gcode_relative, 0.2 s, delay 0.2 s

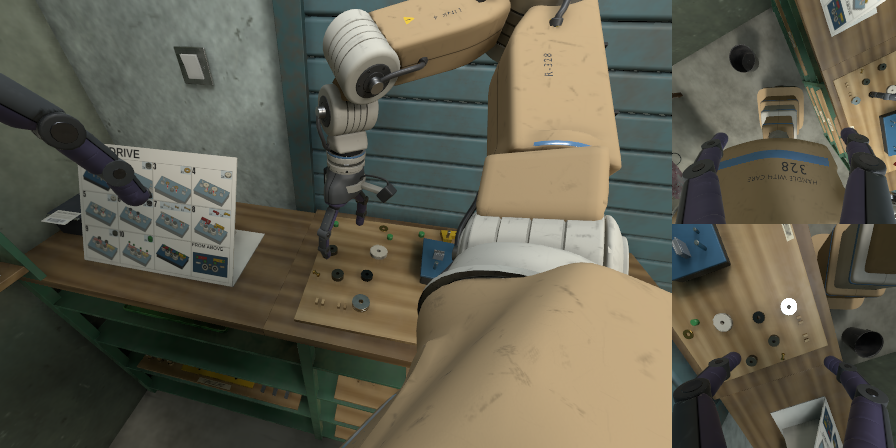R 284 -398 183, 0 1 -100, 0 100 1, 97, tips 0 -58 146, 0 55 147. L 280 -46 437, 0 0 -100, 0 -100 0, 126, tips 0 75 146, 0 -74 147. Base. Head -54 40. Camera 69 -72 542, 44 -62 -65, -81 -58 0

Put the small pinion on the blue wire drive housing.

T1 G91 G1 X-32.8 Y-23.0 Z-21.0 A0.0 B0.0 C0.0 S68.9
T1 M100 (thumb) 0.0 5.1 0.1
T1 M100 (index) 0.0 -7.5 -9.2
T2 G91 G1 X-0.2 Y0.4 Z0.1
